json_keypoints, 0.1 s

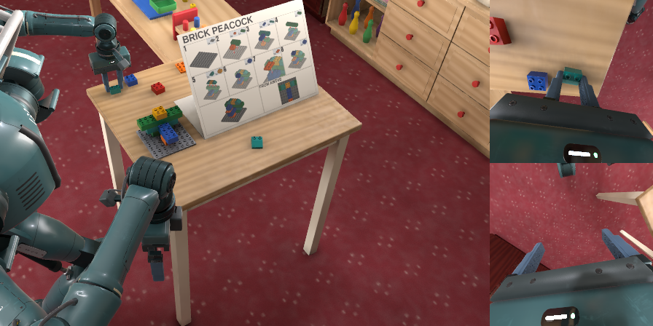R 382 -167 213, 0 0 -100, 0 100 0, 110. L 194 552 25, -1 0 -100, -92 -39 1, 31. Base. Camera 462 -736 1077, 8 67 -74, 100 -6 6
{"right": {"points": [382.0, -166.8, 332.9, 381.9, -231.8, 212.9, 382.0, -101.8, 212.9]}, "left": {"points": [195.5, 552.4, 145.1, 171.2, 542.3, 25.4, 217.7, 562.1, 24.9]}, "base": [0.0, 0.0, 0.000]}

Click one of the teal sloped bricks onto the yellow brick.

{"right": {"points": [381.8, -167.0, 332.9, 381.8, -231.9, 212.9, 381.9, -101.9, 213.0]}, "left": {"points": [201.4, 546.7, 176.1, 190.5, 544.0, 56.2, 210.1, 549.3, 56.0]}, "base": [0.2, 0.0, 0.000]}
